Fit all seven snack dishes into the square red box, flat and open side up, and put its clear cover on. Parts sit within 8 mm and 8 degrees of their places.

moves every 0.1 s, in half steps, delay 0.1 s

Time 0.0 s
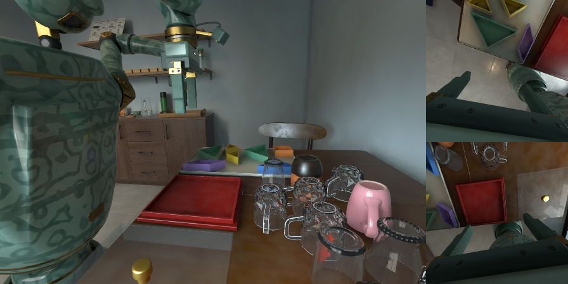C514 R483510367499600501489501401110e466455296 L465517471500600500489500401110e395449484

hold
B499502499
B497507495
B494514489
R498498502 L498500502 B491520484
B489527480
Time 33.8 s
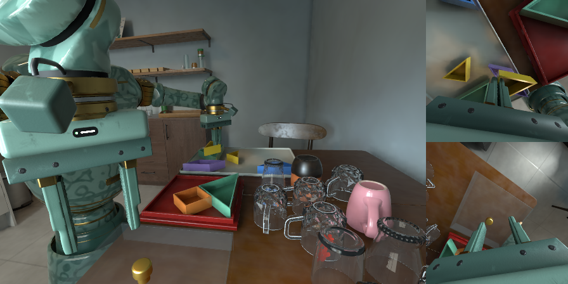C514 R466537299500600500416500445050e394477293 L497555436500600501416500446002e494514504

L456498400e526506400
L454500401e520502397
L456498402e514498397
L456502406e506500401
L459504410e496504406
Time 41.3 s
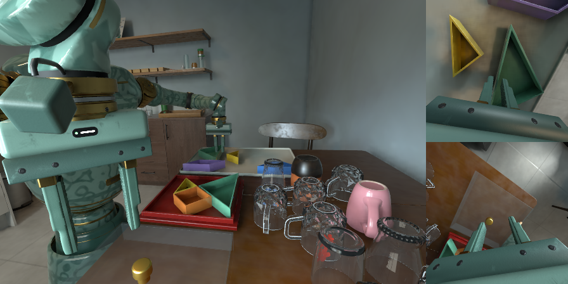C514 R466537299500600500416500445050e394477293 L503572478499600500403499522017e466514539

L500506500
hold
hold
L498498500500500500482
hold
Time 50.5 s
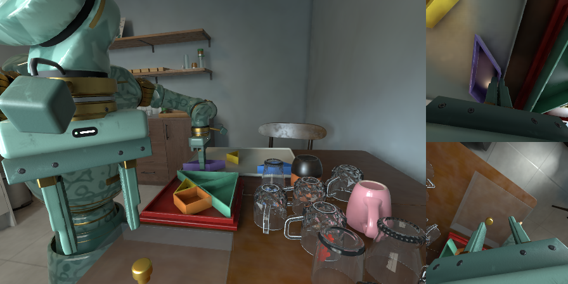C514 R466537299500600500416500445050e394477293 L485573435499600499478499402003e490523507

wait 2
L498480500e504494496
L498458500e510480495
L498434496500504500500e515460491
L494422492502508500500e519450485
L485436483502520500500
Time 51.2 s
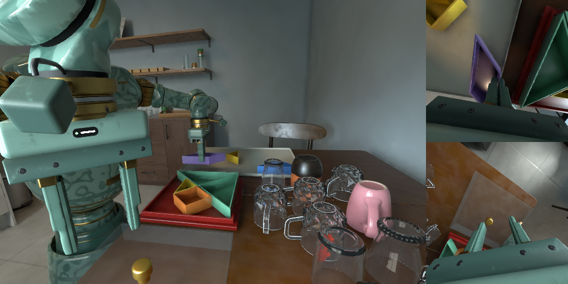C514 R466537299500600500416500445050e394477293 L484561434499600500475499403003e493516506

L478462475500532500500
L476480469500538500500
L476486469500538500500
L476492469500538500500
L476496471500538500500
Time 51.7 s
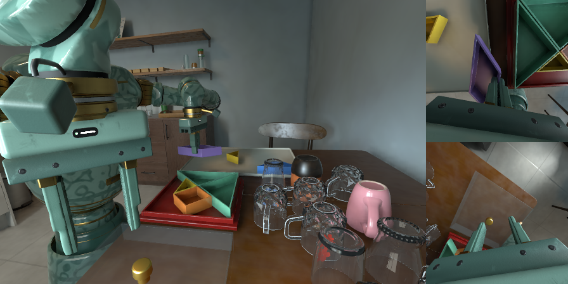C514 R466537299500600500416500445050e394477293 L478555427499600500445500416003e497513495

L476498471500538500500
L474498469500538500500e505514456
L474498469500538500500e503516454
L476498469500538500500e503514456
L476498471500538500500
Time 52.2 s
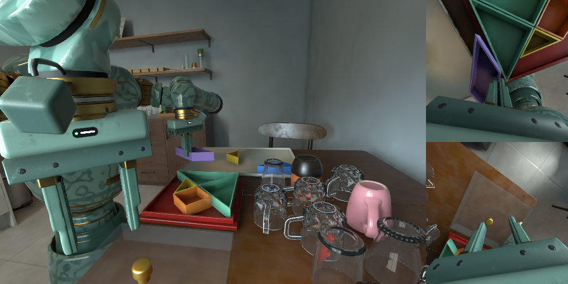C514 R466537299500600500416500445050e394477293 L472555419499600500420500441003e498516484

L474498469500538500500
L476498469500536500500
L476498469500536500500
L474500471500538500500e494516458
L474502471500538500500
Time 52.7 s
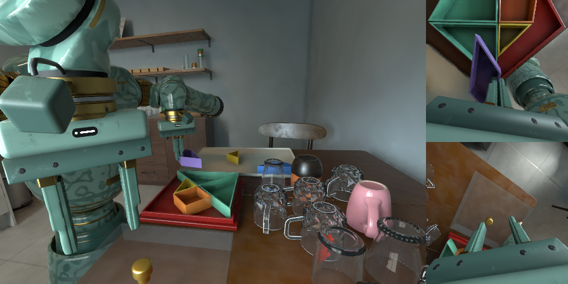C514 R466537299500600500416500445050e394477293 L466555411499600501404499472003e498519472

L474502471500538500500
L476504471500538500500
L476506471500536500500e494504464
L478508473500534500500e492506466
L481510477498530500500e490514471
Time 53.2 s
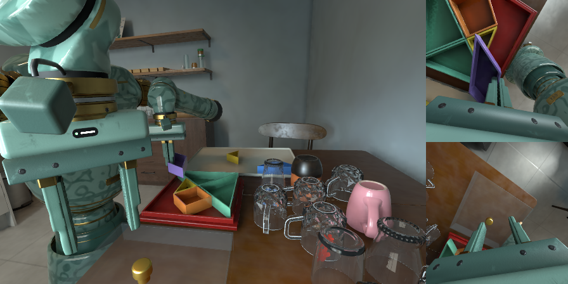C514 R466537299500600500416500445050e394477293 L459557402499600501400499509003e496521462

L483512481498524500500e489520477
L487512487500518500500
L491510490500512500500
L496506496
L500502500
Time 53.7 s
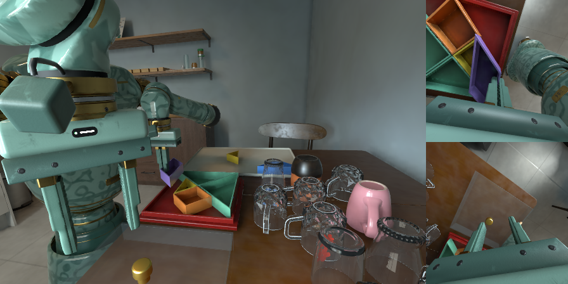C514 R466537299500600500416500445050e394477293 L457560399499600501402498521003e494526458

L500500502
hold
hold
L500500500
hold
hold
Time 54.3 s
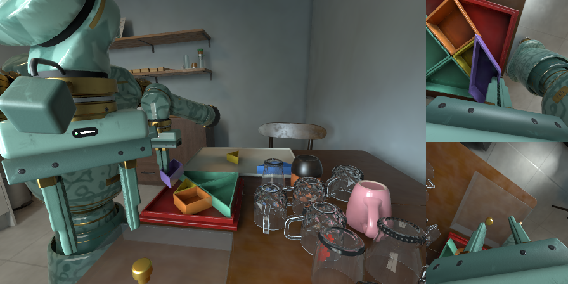C514 R466537299500600500416500445050e394477293 L457561399499600501402498521003e493526458

hold
L498504502500502498500
L500510502
L500518502
L500522500
L502524502
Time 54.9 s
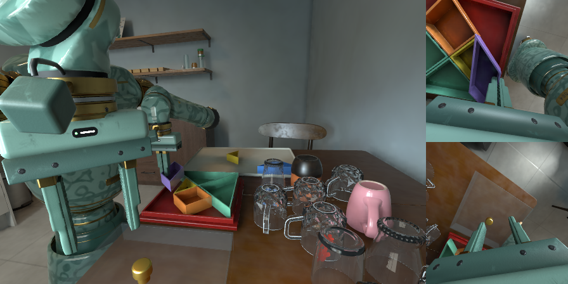C514 R466537299500600500416500445050e394477293 L457564399499600501402499521003e492529459

L506520502
L506520502e497512510
L502518502e498508508
L498516500e496510506
L498514500e494512504
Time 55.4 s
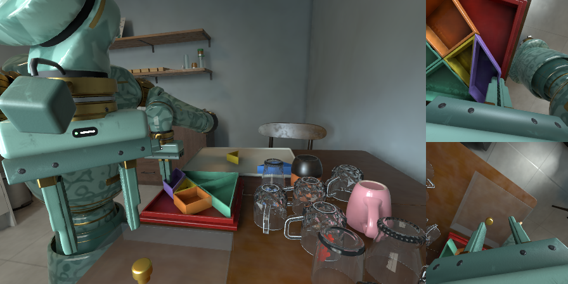C514 R466537299500600500416500445050e394477293 L458570399499600501402499521003e491533461

L500510500e496510504
L500506502500500500515
hold
L498500500
hold
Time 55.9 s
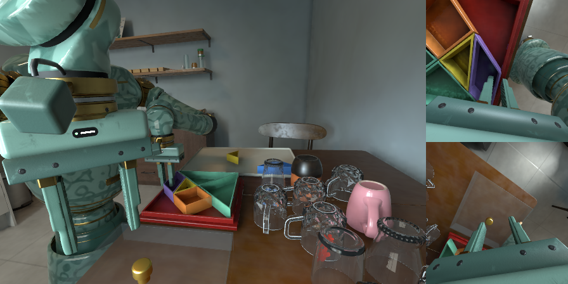C514 R466537299500600500416500445050e394477293 L458572399499600501402499522018e490535461

hold
hold
L500480500
L500460502
L509444512
L523436523
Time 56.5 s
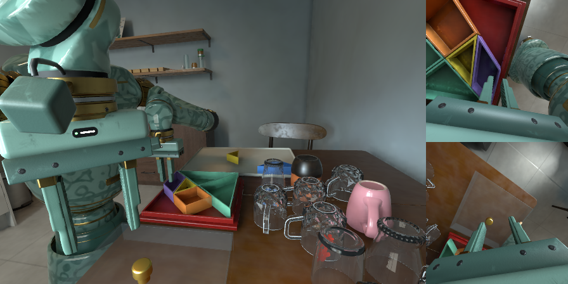C514 R466537299500600500416500445050e394477293 L459565400499600501402499522018e493528461

L545450543e523462553
L564470562500498500500e515488583
L574488572
L577496574500498500500
L577500576500498500500
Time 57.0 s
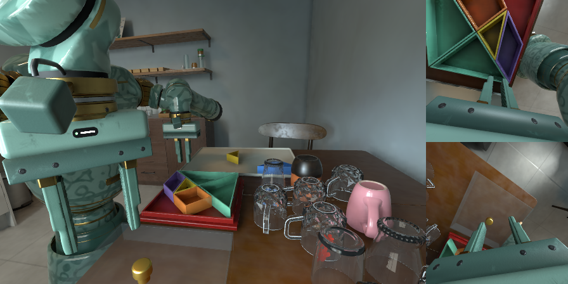C514 R466537299500600500416500445050e394477293 L475557416499600500402499520018e497523482

L575500574500498500500e485510591
L575502574e479512583
L577502574502498500500e477506578
L577500574e474502572
L575500574500498498500e474502564
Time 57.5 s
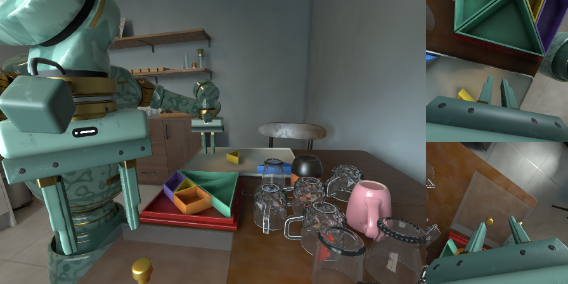C514 R466537299500600500416501445050e394477293 L495557435499600499402499519018e491525504

L575500574e473502558
L575502574500498500500e477502547
L572504572e478504537
L568508566502498500500e482506527
L557512557e483510517
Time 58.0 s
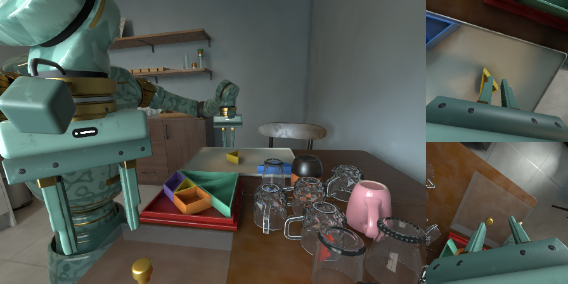C514 R466537299500600500416500445050e394477293 L515558454498600499402499518018e484525516

L545518543500498498500
L530520528500498498500
L515520515
L504512506
L500504502
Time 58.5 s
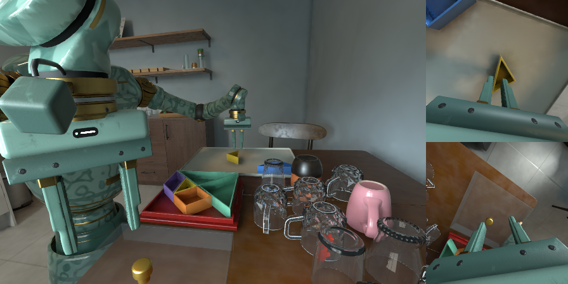C514 R466537299500600500416500445050e394477293 L522563462499600499401499516018e481529518

hold
hold
L500510500
L500522500502500500500
L498532500
L498536500
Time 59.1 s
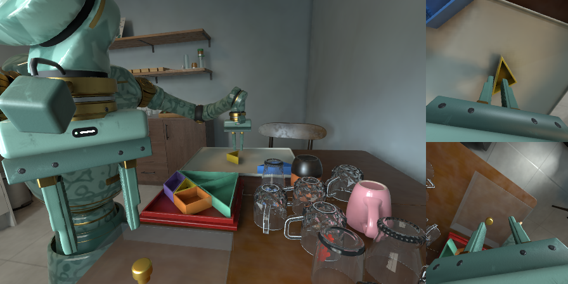C514 R466537299500600500416500445050e394477293 L522566462499600500401499517018e481531517

L498532500
L500522500
L500512500
L498506500
L498502500
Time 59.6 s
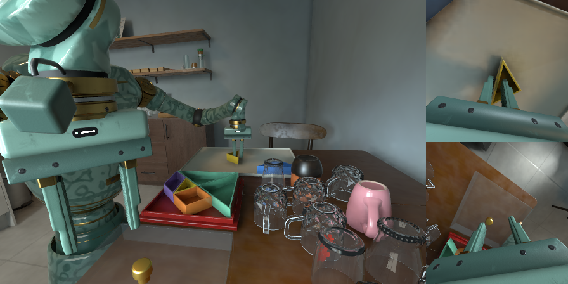C514 R466537299500600500416500445050e394477293 L522573461499600500401499516018e479535516

hold
hold
L500498500500500500482
hold
hold
hold
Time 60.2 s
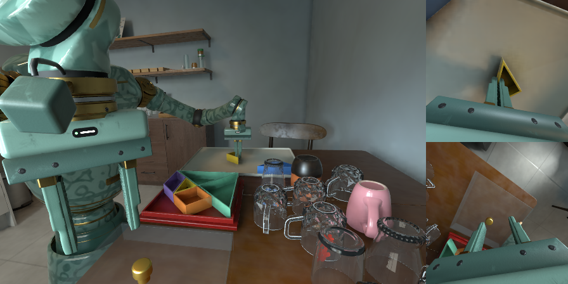C514 R466537299500600500416500445050e394477293 L522573461499600500401499516002e479535516

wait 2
L498480500
L498460500
L498436496500502500500
L495424486500506500500e526456496
L488432459500518500500e533458480
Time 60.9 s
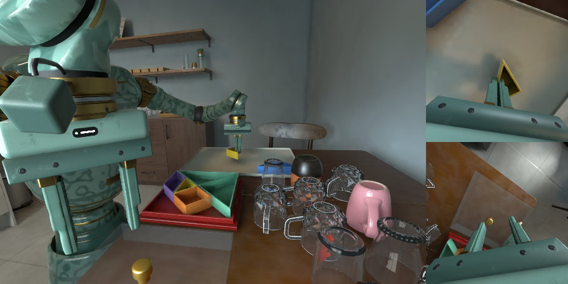C514 R466537299500600500416500445050e394477293 L522563461500600500402500518002e483527517

L478452433500530500500e538464464
L473474419500536500500e535474454
L473490415498538500500e531490444
L473496417498536500500e526498440
L473498417500536500500e524496438
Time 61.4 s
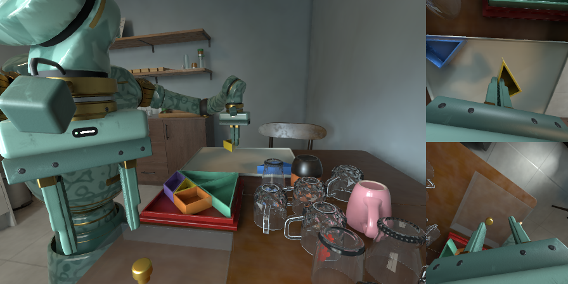C514 R466537299500600500416500445050e394477293 L516555442500600500411500545002e492522504

L473498417500538500500e522498435
L473498417498538500500e516502431
L471500418498536500500e514498431
L471498418500536500500e512494429
L471498418500536500500
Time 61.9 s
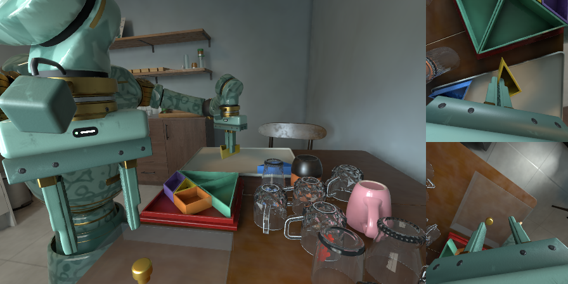C514 R466537299500600500416500445050e394477293 L510555420499600500431499572002e497521485

L473498417498536500500
L473500417498536500500e499500424
L473498419498536498500e497496424
L471498420498538498500
L471498420500536500500
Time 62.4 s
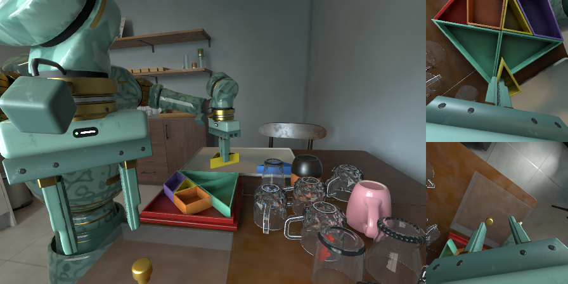C514 R466537299500600500416500445050e394477293 L503555398499600500459500591002e497521465

L471498418500536500500
L473498417498536500500e477494421
L473500419498536500500
L473500419498536498500
L473502421498536498500
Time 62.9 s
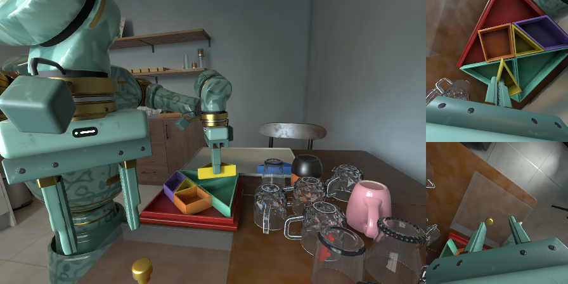C514 R466537299500600500416500445050e394477293 L496555376499600500492500600002e490520443

L475506425500534498500
L480512437500528500500
L483516449498524500500
L488518467498516500500
L493516482498508498500
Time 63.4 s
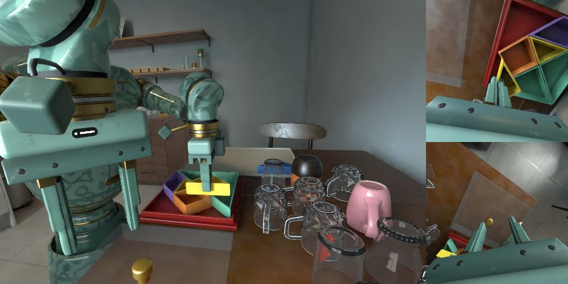C514 R466537299500600500416500445050e394477293 L491558358499600500519500598002e479521427

L498510492
L500504498500502500500
hold
hold
hold
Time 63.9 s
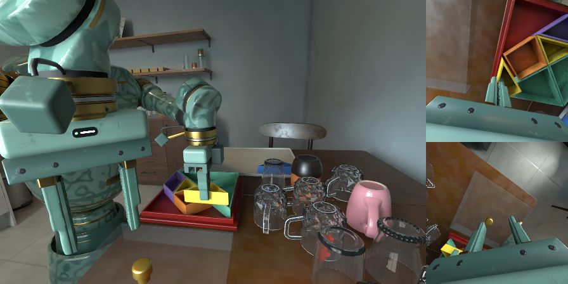C514 R466537299500600500416500445050e394477293 L490561356499600500522500598002e478521426

L498500502
hold
hold
L500498500
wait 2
L500502502
L502510502498498500500
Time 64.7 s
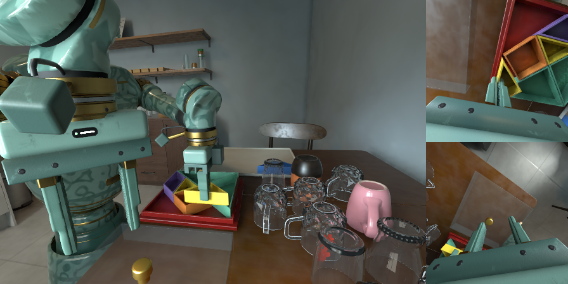C514 R466537299500600500416500445050e394477293 L490561356499600500522500598002e478522426

L502518502
L500524502
L498524504
L500520508
L500518506
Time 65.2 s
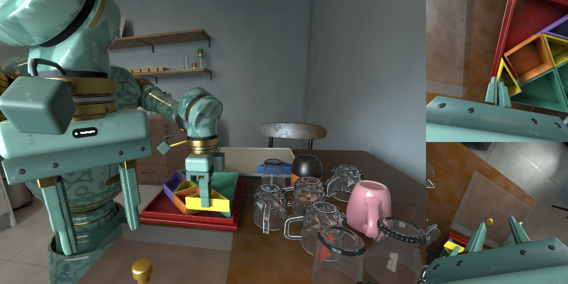C514 R466537299500600500416500445050e394477293 L491566357499600499521501598002e478526428

L500518504
L498516500
L500516502
L500510502
L500506500500500500515
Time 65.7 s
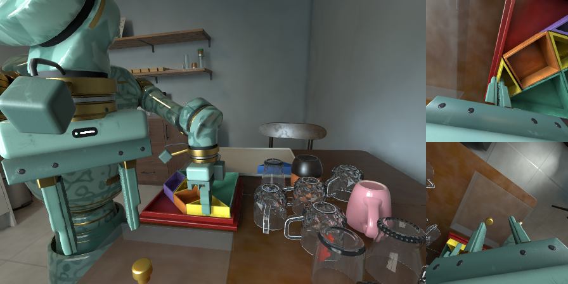C514 R466537299500600500416500445050e394477293 L491571358499600499521501598002e477528428

hold
hold
L498498502
hold
hold
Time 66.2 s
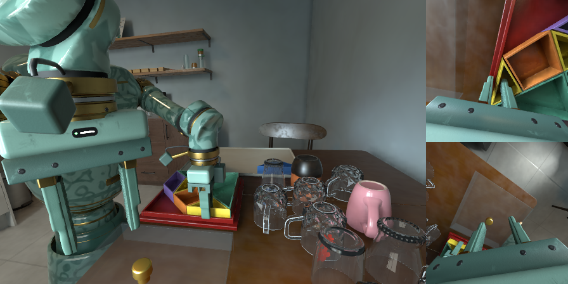C514 R466537299500600500416500445050e394477293 L491572358499600499521501598017e477528428

hold
L500482500
L500460502
L501442516500496500500
L504438534500492500500
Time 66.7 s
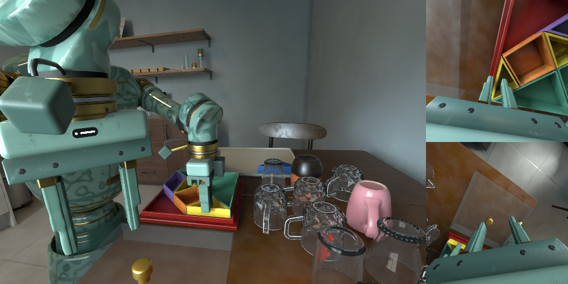C514 R466537299500600500416500445050e394477293 L491565359499600499520501598017e479525429

L512450563500486500500
L517470587500482500500
L524488601500478500500
L530496600502476502500e544504596
L536500600502476502500e534504594
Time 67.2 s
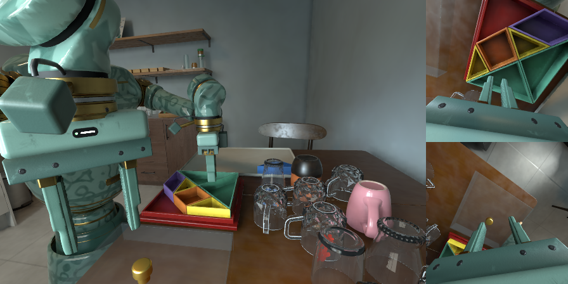C514 R466537299500600500416500445050e394477293 L496557381500600498503502600017e492524450

L542500598502476502500e528500595
L550500595502476502500e521496589
L556502591502474502500e513498583
L561502585500474502500
L567500580500476502500
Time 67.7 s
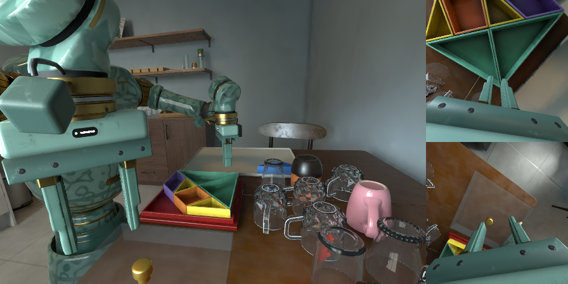C514 R466537299500600500416500445050e394477293 L509558405500600499481501598017e496524473

L575500576502476500500
L578500569502474500500
L582500563502474500500
L586500559500476500500e499502514
L587502553500478500500
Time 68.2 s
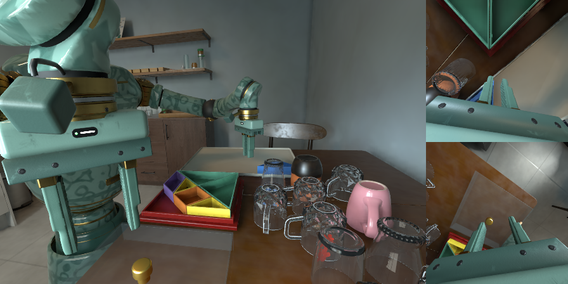C514 R466537299500600500416500445050e394477293 L531558423499600499459500591017e497522483

L583508543502480500500
L570512532502484498500
L555516523500488498500
L539518516500492498500
L522518507500494498500
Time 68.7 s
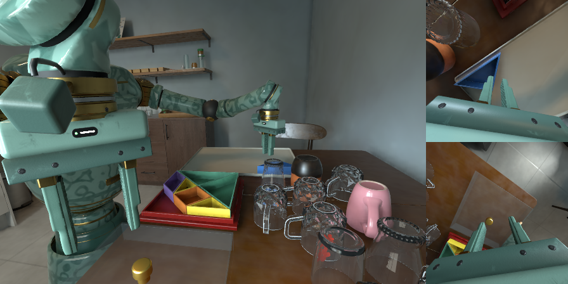C514 R466537299500600500416500445050e394477293 L548562432498600499446500584017e497522479

L508512502
L502502500
hold
hold
L500508500
